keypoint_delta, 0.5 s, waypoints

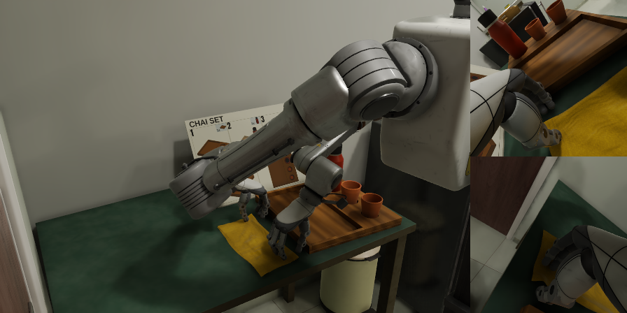R 141 701 937, 0 100 0, -91 -1 -41, 36, tips 14 25 134, 25 77 135, 6 76 135, -12 77 131. L 47 701 1121, 2 100 1, -90 2 -44, 36, tips 14 -25 135, 25 -77 136, 7 -77 135, -11 -77 131. Base. Camera 722, -1 40 91, 100 2 0

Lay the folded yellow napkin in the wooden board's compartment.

R497506500497500498507500502t501504500i500496500m500497500r500497500 L500506500506500503494500497t501495500i500504500m500504500r500503500 B500500500
